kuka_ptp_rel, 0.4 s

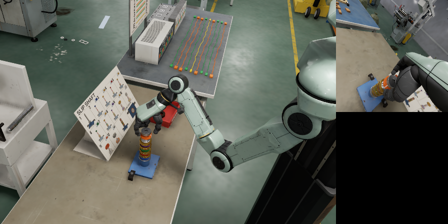R joints 70 23 107 32 -107 -43, 370 -456 1040, -1 0 -100, 98 -19 -1, 35, tips 20 19 148, 19 93 150, 8 53 90, -13 48 80. Torso joints 722. Base. Camera 751 374 1967, -37 -65 -66, -90 43 8

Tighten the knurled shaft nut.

PTP_REL {A1 0.39, A2 1.96, A3 -3.35, A4 2.28, A5 -1.68, A6 -5.34}
GRIP(34.4)
